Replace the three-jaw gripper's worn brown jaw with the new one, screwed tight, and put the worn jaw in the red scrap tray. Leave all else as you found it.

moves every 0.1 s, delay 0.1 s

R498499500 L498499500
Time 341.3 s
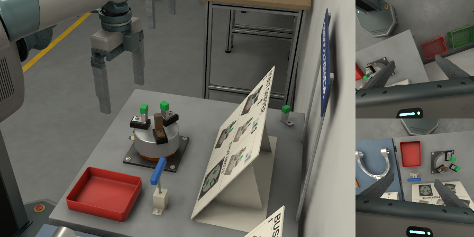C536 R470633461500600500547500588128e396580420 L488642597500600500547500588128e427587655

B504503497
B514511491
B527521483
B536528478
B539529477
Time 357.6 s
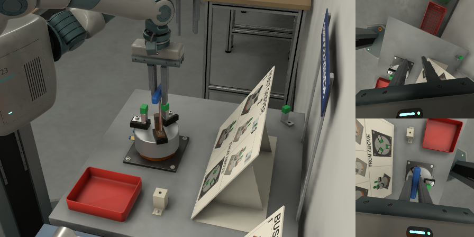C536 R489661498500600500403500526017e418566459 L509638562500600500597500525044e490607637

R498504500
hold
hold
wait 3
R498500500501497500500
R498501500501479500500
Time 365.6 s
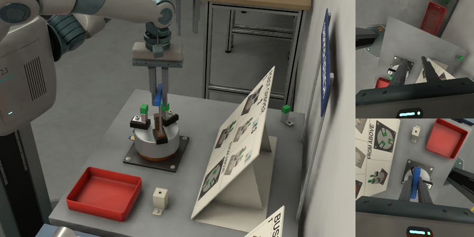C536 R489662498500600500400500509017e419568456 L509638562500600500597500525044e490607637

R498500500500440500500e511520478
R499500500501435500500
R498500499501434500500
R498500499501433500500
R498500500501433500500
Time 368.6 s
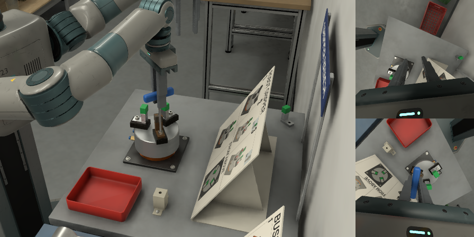C536 R489662498500600500451500587017e438613432 L508638562500600500597500525044e490607637

R498498499500505500500
R498496500500509500500
R498493500499512500500
R498492500499517500500e499489505
R498493500499533500500
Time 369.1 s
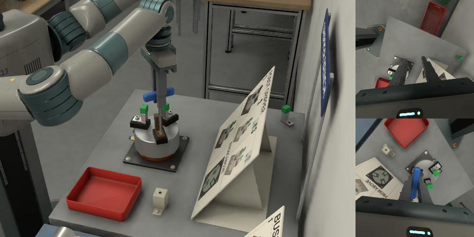C536 R489662498500600500458500591017e437612432 L509638562500600500597500525044e490607637

R498496500500551500500
R498498500500563500500
R499499500501567500500
R499499499500568500500
R498498500500568500500e494483502
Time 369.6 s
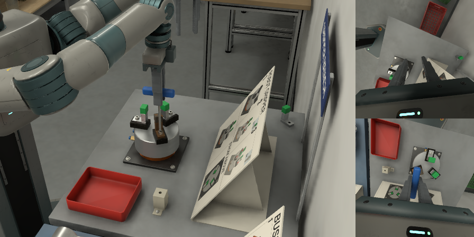C536 R489660498500600500530500595017e436606433 L509638562500600500597500525044e490607637

R498498500500568500500
R498499500500568499500
R498499500500568499500
R498499499500568499500
R498498499501568500500e493481507
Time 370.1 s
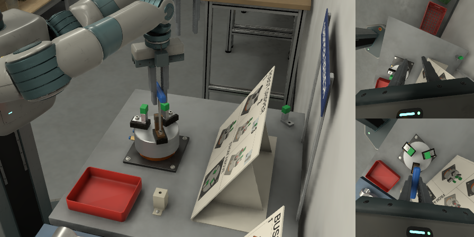C536 R489660498500600500598500522017e433598434 L509638562500600500597500525044e490607637

R499498499500568500500
R499498500500568500500
R498499500500568500500
R498499500500568499500
R498499500500568499500e492478513
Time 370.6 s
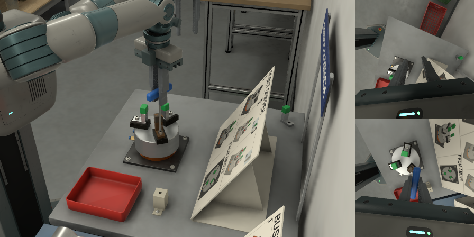C536 R489660498499600500568500426017e429590437 L509638563500600500597500525044e490607637

R498498500500568500500
R499498500500568500500
R499498500500568500500
R499498500500568500500
R498498500500568500500e490477523
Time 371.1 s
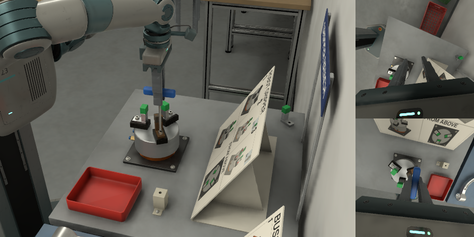C536 R489660498500600500470500405017e425580442 L509638563500600500597500525044e490607637

R498499500500568500500
R498498499500568500500
R499499500500564500500
R499501499500550500500
R499504499499535500500
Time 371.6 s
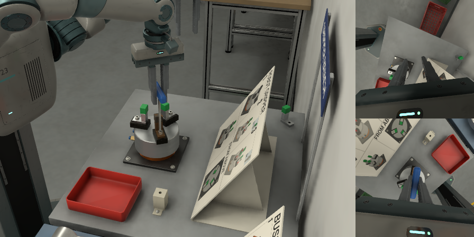C536 R489660498500600501403500477017e420570452 L509638563500600500597500525044e490607637

R499505499499519500500
R498505500
R498502500500487500500
R498501500500463499500
R498500499500443500500
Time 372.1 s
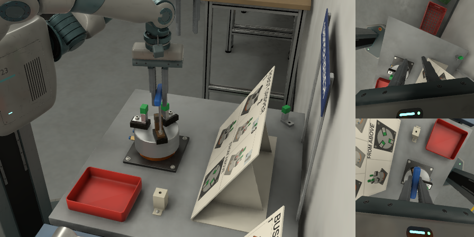C536 R489662498500600500400500505017e419568456 L509638563500600500597500525044e490607637

R498500499501435500500
R499500499501433501500
R499500499501434500500
R498500499501434500500e512524480
R498499500500516500500
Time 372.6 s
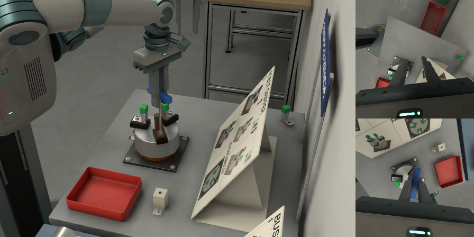C536 R489662498500600499437499423017e424577446 L509638562500600500597500525044e490607637

hold
hold
hold
hold
hold
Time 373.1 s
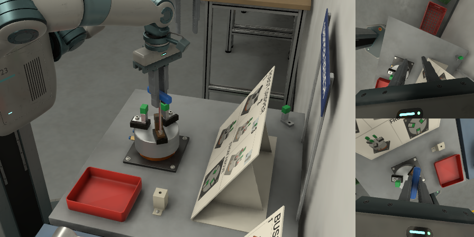C536 R489662498500600499426499432017e423575447 L508638563500600500597500525044e490607637

R498499499501477500500
R498500499501455500500
R498500499501438500500
R499500499501435500500
R499500499501434500500
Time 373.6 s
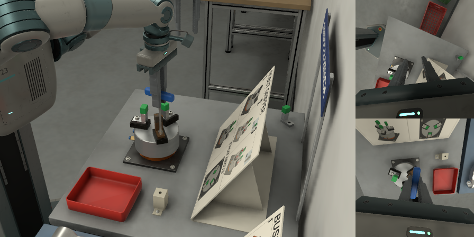C536 R489662498500600499461499408017e425579443 L509638563500600500597500525044e490607637

R499500499501434500500
R499500499501434500500e510524487
R499500499501434500500
R498500499500434500500
R498500499500433500500
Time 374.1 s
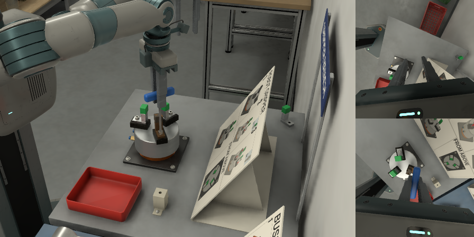C536 R489662498500600500558500418017e429589436 L509638562500600500597500525044e490607637

R498500499500433500500
R499500499500434500500
R498500499500434500500e508520496
R498500499500434500500
R498500499500434500500
